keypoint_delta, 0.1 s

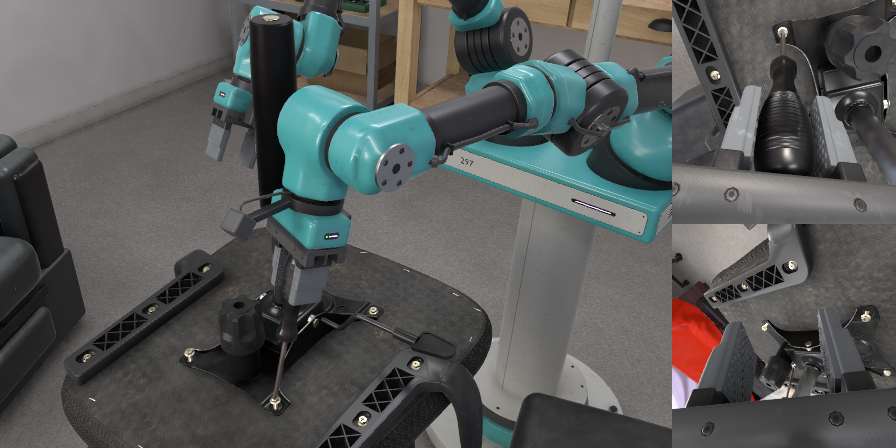R -166 477 973, -33 88 -35, 73 47 49, 49. L -46 482 640, -19 97 -14, -52 2 85, 34. Camera 1450, 0 53 85, 100 0 0

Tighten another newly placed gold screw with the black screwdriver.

R500500500 L499502500528501474476499526
